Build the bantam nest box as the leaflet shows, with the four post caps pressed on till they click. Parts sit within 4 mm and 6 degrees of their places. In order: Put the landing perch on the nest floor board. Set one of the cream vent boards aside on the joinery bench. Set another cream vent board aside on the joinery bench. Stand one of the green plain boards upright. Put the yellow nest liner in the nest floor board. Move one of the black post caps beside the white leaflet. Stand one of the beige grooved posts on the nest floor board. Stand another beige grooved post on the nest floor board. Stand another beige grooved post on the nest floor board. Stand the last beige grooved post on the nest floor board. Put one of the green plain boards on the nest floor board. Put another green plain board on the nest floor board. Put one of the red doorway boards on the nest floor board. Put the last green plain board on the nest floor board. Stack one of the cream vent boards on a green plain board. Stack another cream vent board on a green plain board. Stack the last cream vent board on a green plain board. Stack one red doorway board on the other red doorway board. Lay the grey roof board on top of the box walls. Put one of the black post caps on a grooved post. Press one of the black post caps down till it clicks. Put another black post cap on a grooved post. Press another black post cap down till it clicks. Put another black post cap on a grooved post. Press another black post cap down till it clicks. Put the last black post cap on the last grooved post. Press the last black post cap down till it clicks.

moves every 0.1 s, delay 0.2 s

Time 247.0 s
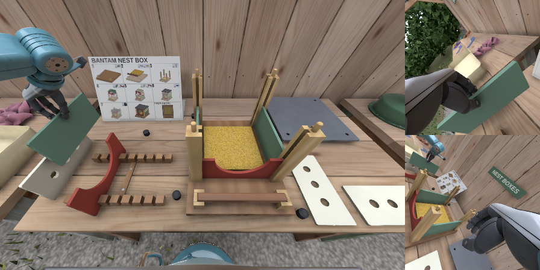C547 R604529300486597521445475580023t515528624i524566626m506566626e640537223 L389569336494600500600506504003t515462624i524444625m505443625e385517272 E500548

L500455488e501482490
L500464491e503481491
L500474493e504483493
L500487496
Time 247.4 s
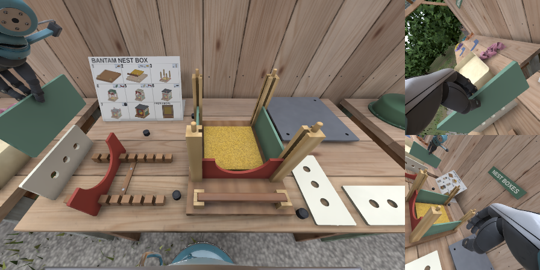C547 R604529300486597521445475580023t515528624i524566626m506566626e640537223 L389550331494600500600506504003t515462624i524444625m505443625e385510267 E500548

L500495499
hold
hold
hold
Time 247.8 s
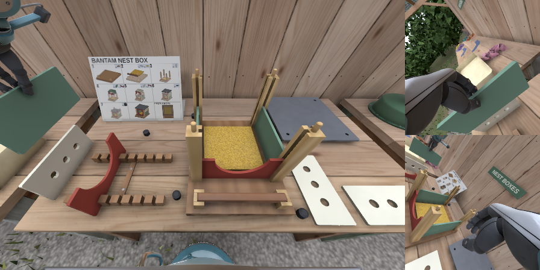C547 R604529300486597521445475580023t515528624i524566626m506566626e640537223 L389544329494600500600506504003t515462624i524444625m505443625e386505265 E500548

B501496500
B504486500
B508472500
B512459499
B514450499
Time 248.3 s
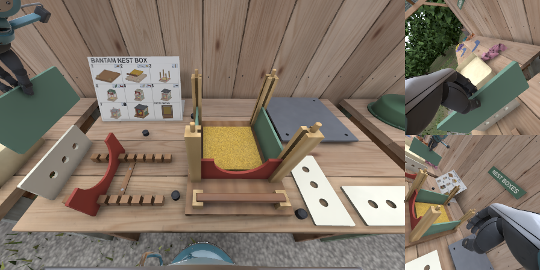C547 R604529300487597521445475580023t515528624i524566626m506566626e641537223 L389545330494600500600506504003t515462624i524444625m505443625e387505266 E500548

B516445499
B516444500
B515448500
B513456500
